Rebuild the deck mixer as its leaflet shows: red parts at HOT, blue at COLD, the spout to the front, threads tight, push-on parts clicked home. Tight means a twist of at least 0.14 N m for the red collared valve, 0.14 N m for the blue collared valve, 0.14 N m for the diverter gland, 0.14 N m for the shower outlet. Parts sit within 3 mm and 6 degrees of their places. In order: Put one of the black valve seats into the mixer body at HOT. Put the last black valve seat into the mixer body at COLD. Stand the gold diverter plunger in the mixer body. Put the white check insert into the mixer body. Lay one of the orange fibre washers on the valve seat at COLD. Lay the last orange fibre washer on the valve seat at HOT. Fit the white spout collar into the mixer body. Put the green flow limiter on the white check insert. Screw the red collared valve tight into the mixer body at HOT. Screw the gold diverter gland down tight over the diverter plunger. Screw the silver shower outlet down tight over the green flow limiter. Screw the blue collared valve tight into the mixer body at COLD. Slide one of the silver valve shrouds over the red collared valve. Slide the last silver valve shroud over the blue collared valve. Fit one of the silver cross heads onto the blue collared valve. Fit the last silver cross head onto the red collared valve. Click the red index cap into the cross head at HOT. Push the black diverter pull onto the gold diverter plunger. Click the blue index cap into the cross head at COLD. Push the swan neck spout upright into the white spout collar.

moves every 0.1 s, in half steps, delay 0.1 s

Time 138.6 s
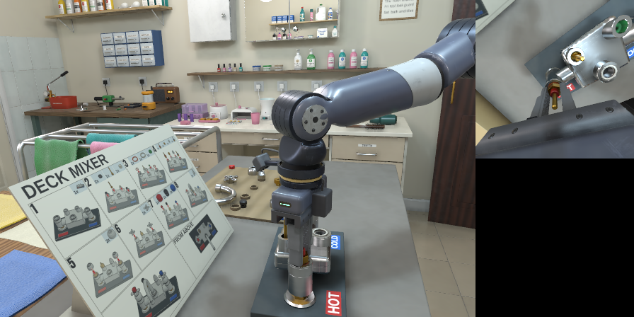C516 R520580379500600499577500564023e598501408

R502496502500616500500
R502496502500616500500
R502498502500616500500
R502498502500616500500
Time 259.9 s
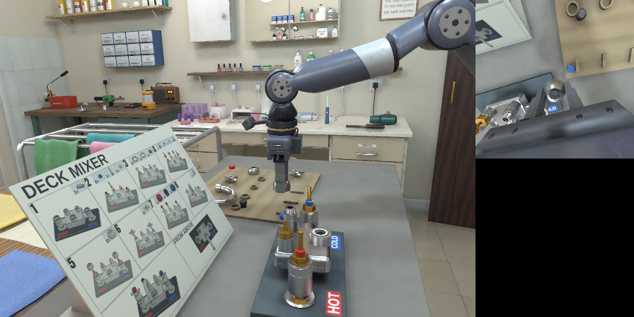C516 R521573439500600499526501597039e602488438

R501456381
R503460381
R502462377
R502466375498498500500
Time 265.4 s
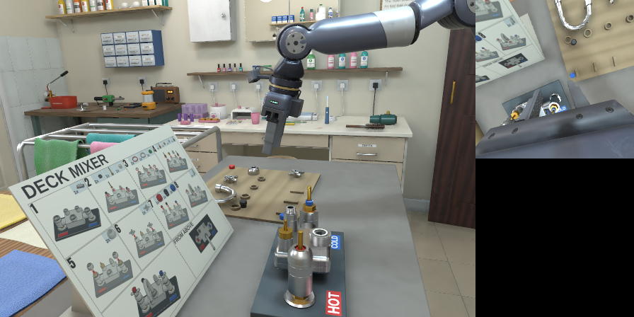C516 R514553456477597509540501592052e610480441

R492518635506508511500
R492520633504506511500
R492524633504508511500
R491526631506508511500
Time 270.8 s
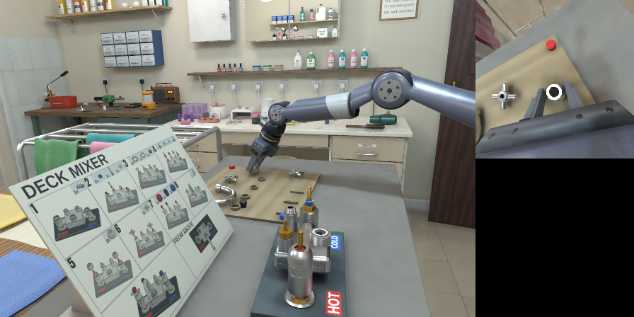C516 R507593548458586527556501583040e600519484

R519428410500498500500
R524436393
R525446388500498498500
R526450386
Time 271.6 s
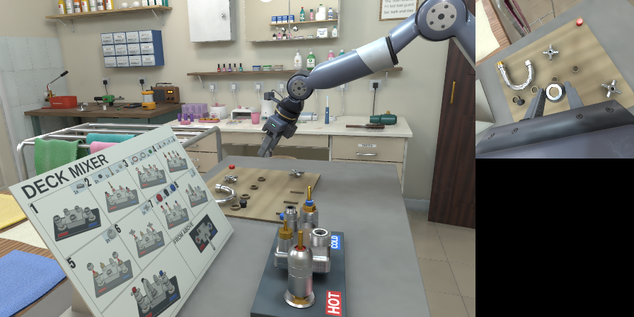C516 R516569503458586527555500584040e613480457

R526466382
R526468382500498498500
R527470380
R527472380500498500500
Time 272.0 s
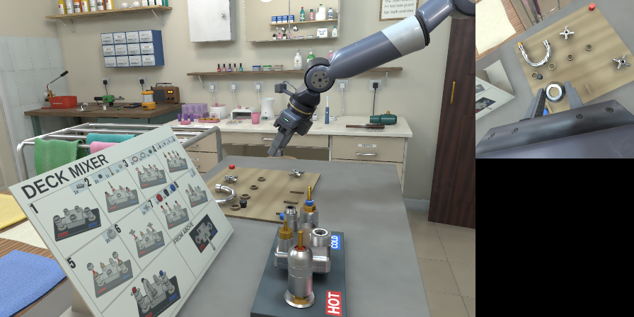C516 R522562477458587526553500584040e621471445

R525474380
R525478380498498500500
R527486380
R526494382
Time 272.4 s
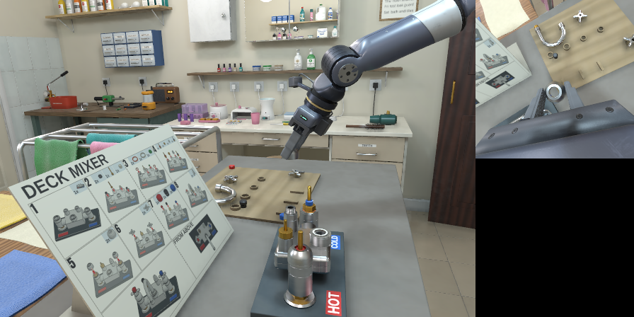C516 R528557450457587526553501585040e628467434

R523506397500498498500
R519518416
R512528452
R506532480
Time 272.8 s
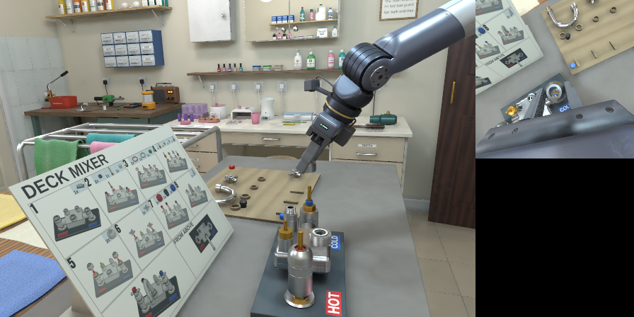C516 R532560429458587526552500585040e629467427

R503520497
hold
R502498502
hold
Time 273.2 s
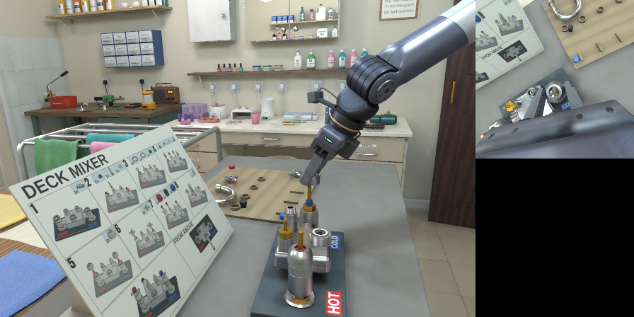C516 R532564428458587525552500585040e627467427

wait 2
R501498504
hold
R503498503
hold
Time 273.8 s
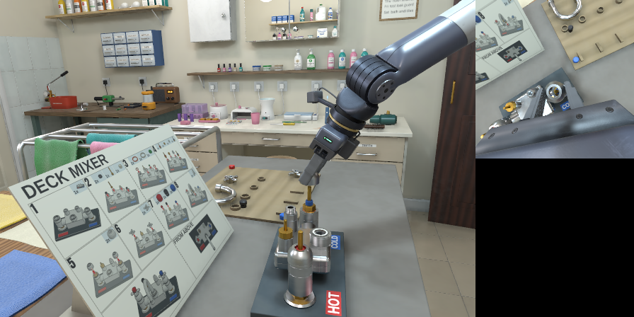C516 R532564428458587525552500586040e627467427

hold
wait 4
R502512502
R502530502
R500550502
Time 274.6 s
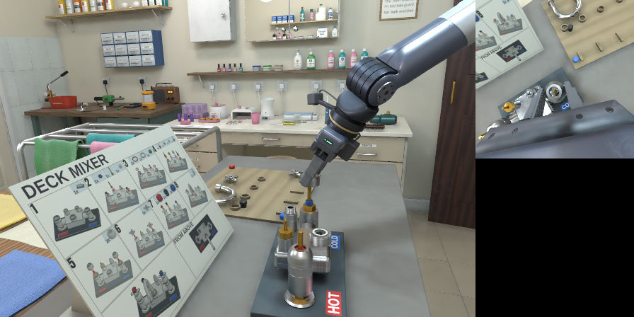C516 R532567428458587525552500585040e626468427

R500558502
R502548502
R504532501
R502518502
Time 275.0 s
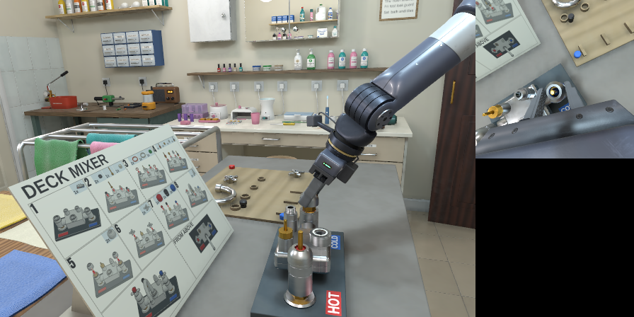C516 R532577428458587526552500585040e621472426

R502512500
hold
R502500502
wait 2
R502498502500500502510
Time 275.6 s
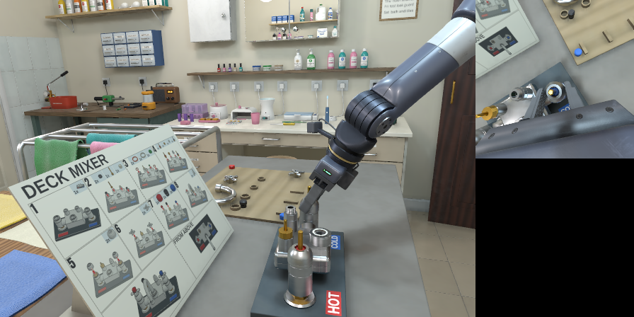C516 R532579428458587525552500585040e620472426

R502498502500500502508
hold
hold
hold
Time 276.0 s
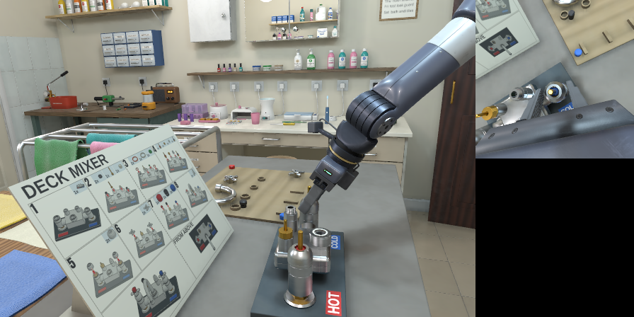C516 R532579428457586526552500585048e620472426

hold
R502478502
R501454504
R503422512497500497500
R505400523496500493500
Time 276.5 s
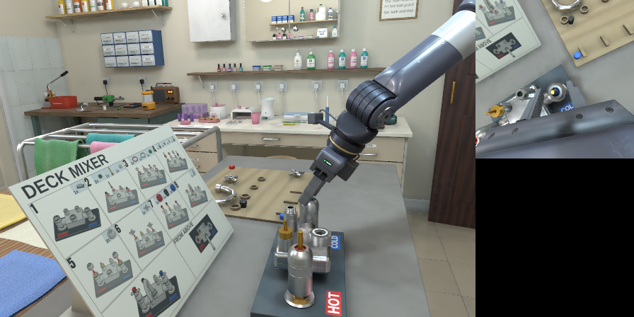C516 R532570429458587525552501586048e625469427

R509400553494500491500
R511418581494500489500
R512444604493500487500
R513470616493500487500
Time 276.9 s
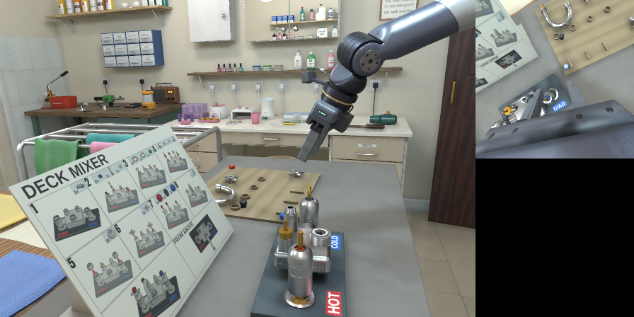C516 R534552445465591520551501586048e632465435

R513492624493498487500
R514508622493498487500
R514520622493500487500
R514528622493500487500
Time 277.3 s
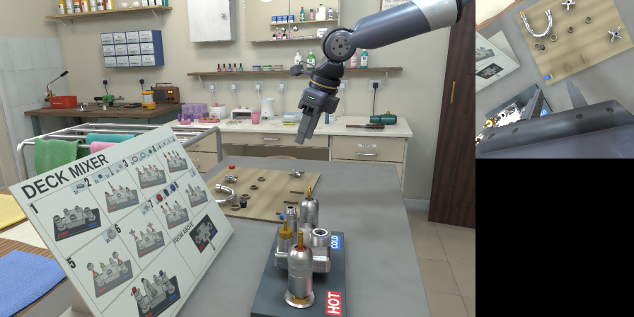C516 R537553471474595514551501586048e629467445

R513534618493500487500
R513538616493500487500
R513544616493500487500
R514548612493500487500
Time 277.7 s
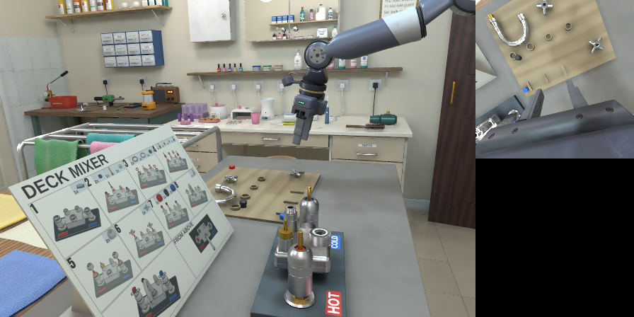C516 R539562497483598508550501586048e621475459

R514554612493500487500
R513558608493500487500
R512562604493500487500
R513568599496500489500
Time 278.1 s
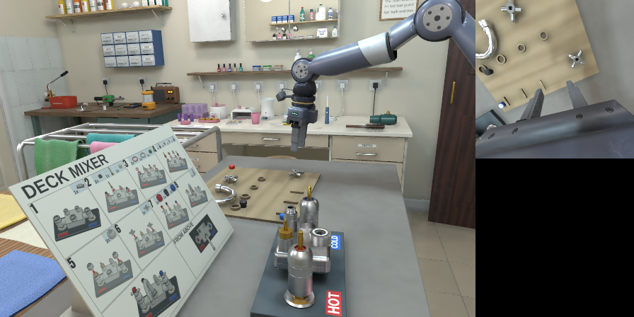C516 R541574521493600502550502587048e613490475

R512572585496500491500
R510570567496500491500
R506558538
R503542512
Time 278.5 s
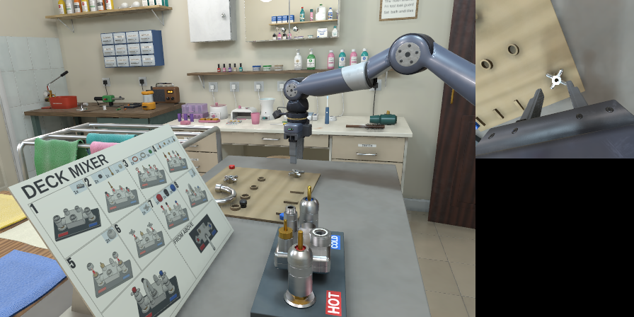C516 R543590535500600499550501587048e607506486

R500520500
hold
hold
hold
hold
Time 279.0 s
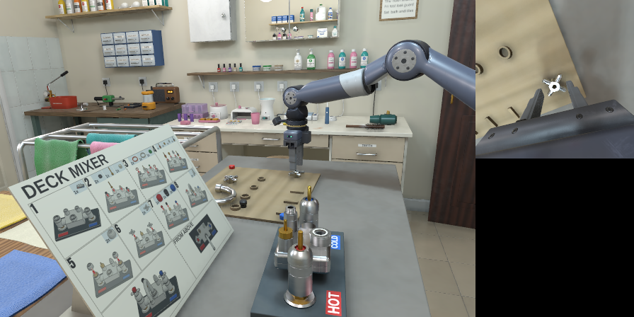C516 R543592536499600500550501587048e607507486

hold
R502498498
R501498496
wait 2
R502498500
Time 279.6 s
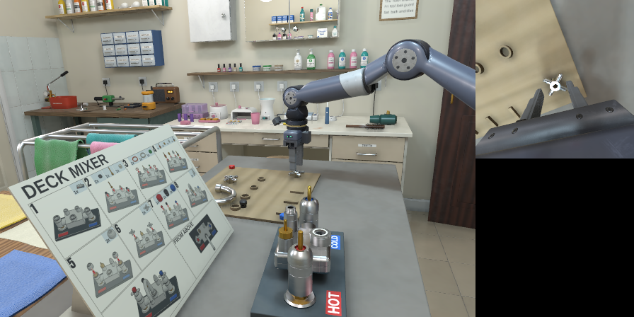C516 R543592535499600500550501587048e607507486

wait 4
R502510500500498500500
R504522499500496500500
R504526499500496500500
R502522500
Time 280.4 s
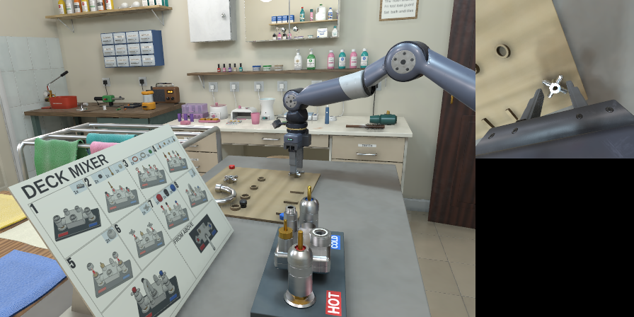C516 R543596535499600499548501588048e606509487

R502516500
R502510500
R502506500
hold
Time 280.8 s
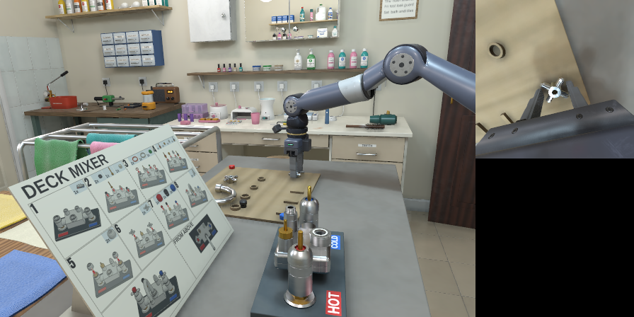C516 R543599535499600499548501588048e606510487

hold
hold
R502498500500500500494
hold
R502498500500500500494
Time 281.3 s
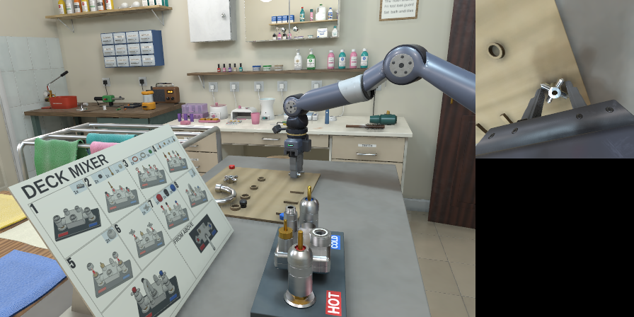C516 R543599535499600499548501588042e606510487

R502498498500500500494
R502498498500500500494
R500498500500500500494
R500498500
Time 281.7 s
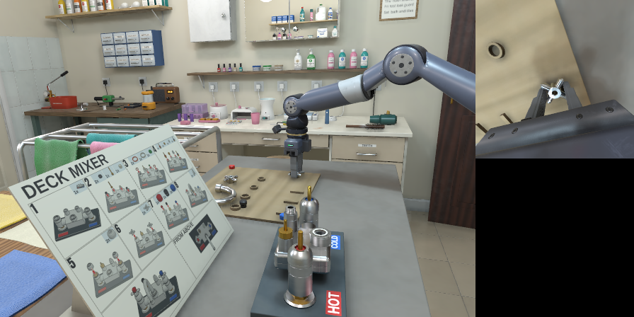C516 R543599535500600499548501588035e606510487

R502498500500500500494
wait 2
R502478498
R501456494500498500500
R499436467500488500500
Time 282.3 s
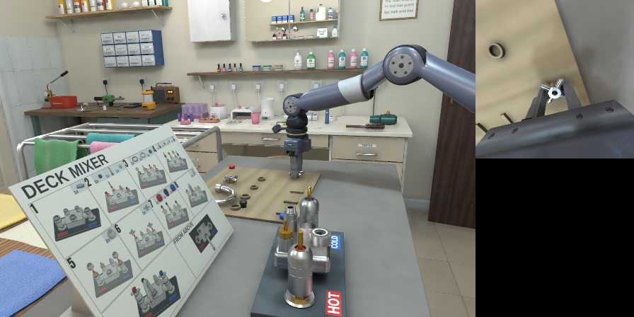C516 R543596535500600499548501588035e606508486

R496428435500478500500
R493428409500472500500
R492438395500470500500
R490444390500468500500
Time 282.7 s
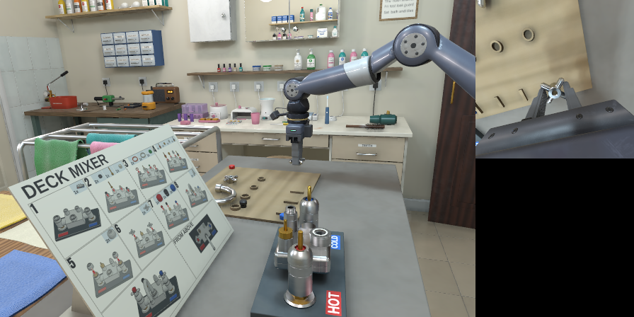C516 R541581517499600500530500595035e609493475

R492446385498468500500
R492452385498468500500
R491456383500468500500
R489458384500468498500
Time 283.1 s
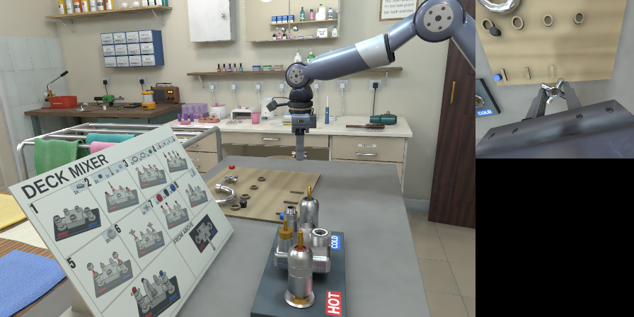C516 R539571495499600500509500600035e613482461

R489460382498468498500
R490462379498468500500
R492466379500468500500
R491470381500468500500
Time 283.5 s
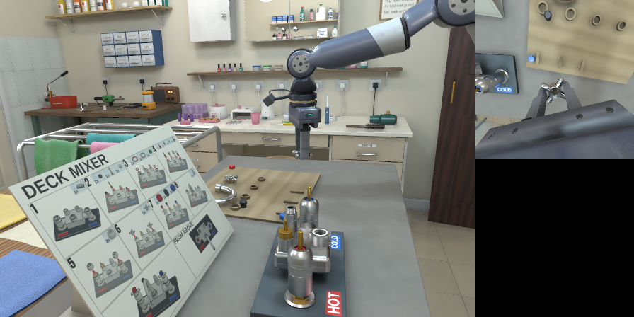C516 R537563469500600499484500599035e615476448

R490472379498468500500
R490478379498470500500
R491484381500470500500
R492498397500474500500
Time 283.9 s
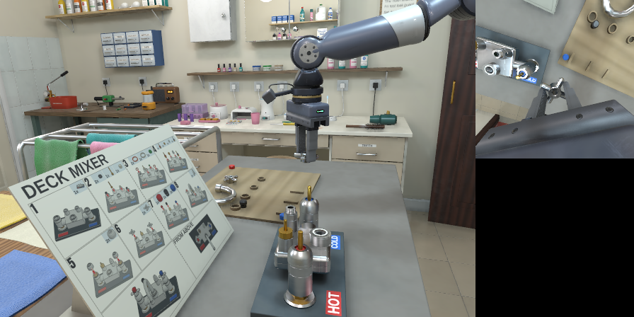C516 R534558442500600500461500592035e615475437

R495512419498480500500
R498524453498488500500
R500528482
R502518498
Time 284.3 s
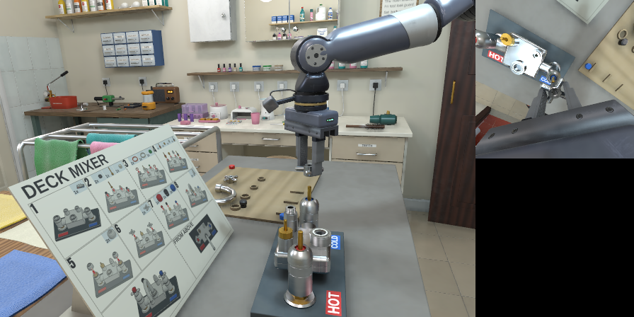C516 R533562427500600499450501586035e613477432

R502504502
hold
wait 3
R503498503
hold
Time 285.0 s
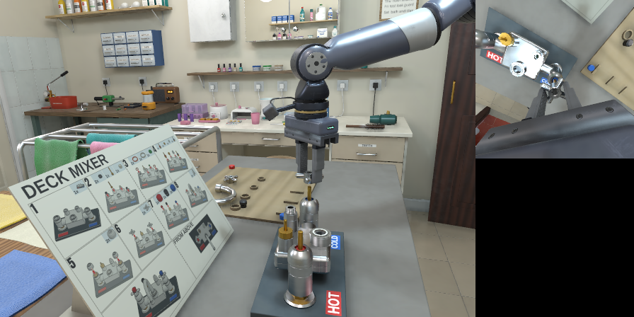C516 R533563427500600499450501586035e613477432

hold
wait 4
R502504502
R503512503
R503514503
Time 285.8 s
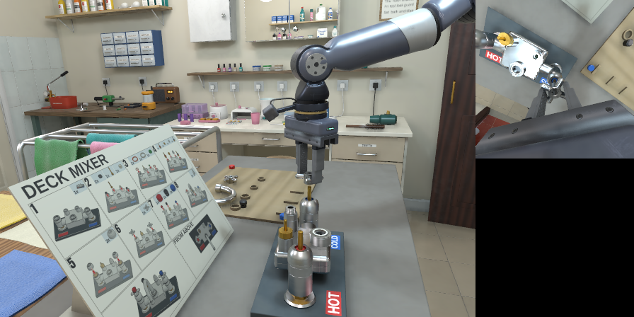C516 R533565427500600499450501586035e613477433

R504510501
hold
R502502502
hold
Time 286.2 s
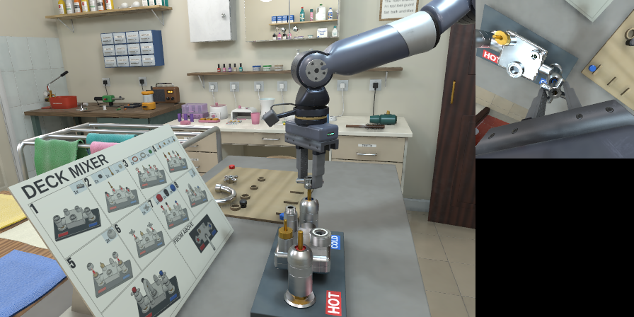C516 R533567428500600499450501587035e612478432

hold
R502508502
R502520502
R502522502
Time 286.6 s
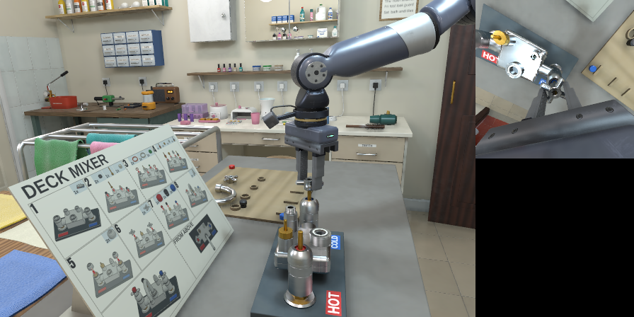C516 R533569428500600499450501587035e611478432

R502518502
R502514502
R502510502
R502504502
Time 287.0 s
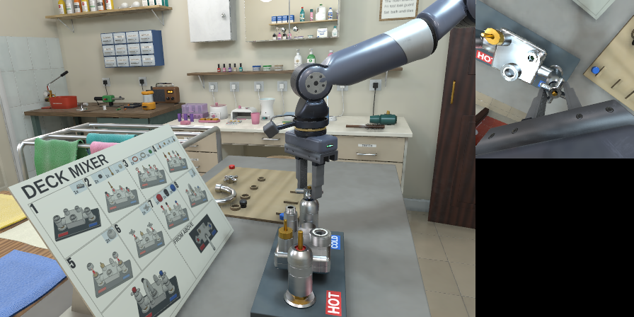C516 R533573428500600499450501587035e610479432

hold
hold
R502498502500500500510
R502498502500500500509
hold
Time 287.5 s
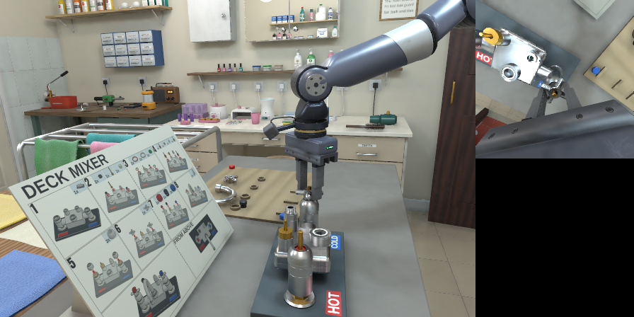C516 R533573428500600499450501587039e610479432

hold
hold
hold
R502478502
R501456506498502502500
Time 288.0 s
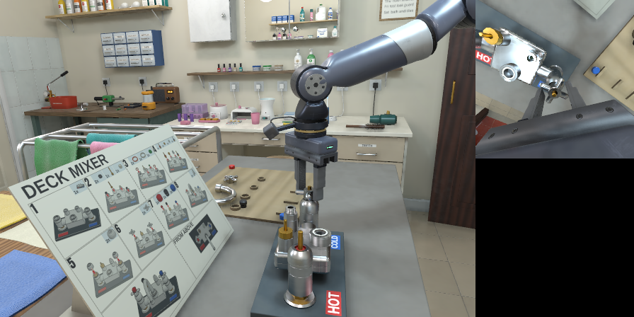C516 R533571428500600499450501587044e611479432

R488450531497516507500
R475462563494530511500
R461478592493540516500
R451494613494546520500
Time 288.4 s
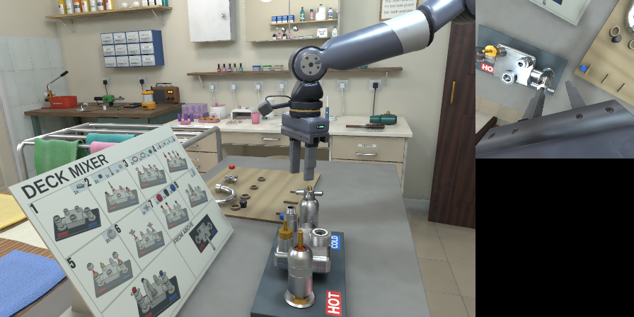C516 R528563440492600497468501595044e612478438

R446506620494548522500
R447514624497548523500
R449518624501550522500
R449520622503550524500
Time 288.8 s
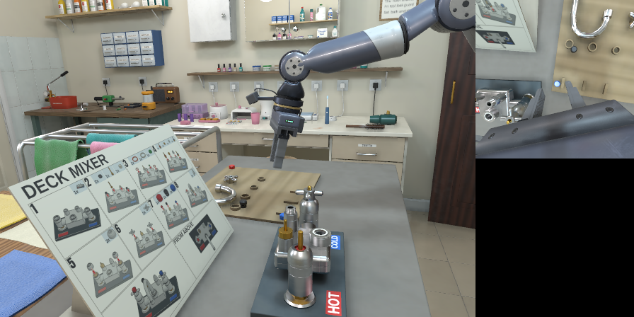C516 R515566466476597500504501600044e608482449

R447524622505550523500
R449526622505548523500
R451532623509548523500
R453534623511550522500
